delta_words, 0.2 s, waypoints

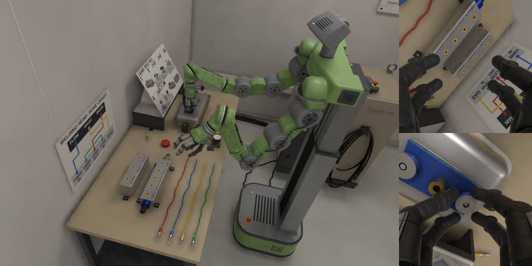R 5 1001 1369, 0 100 0, 37 0 -93, 14, tips 18 -15 147, 18 15 147, -18 15 147, -18 -15 147. L -11 885 882, -64 76 -10, -64 -60 -49, 64, tips 18 40 147, 18 -40 147, -18 -39 146, -18 39 146. Base. Camera 1136, 5 66 75, 100 -7 0

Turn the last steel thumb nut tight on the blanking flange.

R down 1 ccw 55 open 1t500499500i500501500m500500500r500499500 L right 0 tipright 1 open 1t500500500i500500500m500500500r500500500 B500500500
